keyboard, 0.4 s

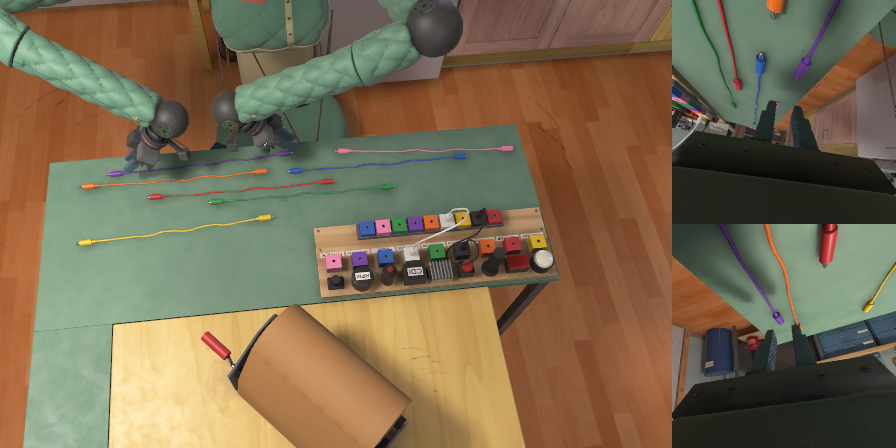R -485 1384 843, -63 77 -10, 7 -7 -100, 23. L -84 1380 910, 64 76 9, -21 6 98, 23. Base. Camera 1451, 2 90 44, 100 -2 0

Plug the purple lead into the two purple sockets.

R> a38 f6 w5 i3 q3 j4 L> a22 f6 w7 i3 e3 l4
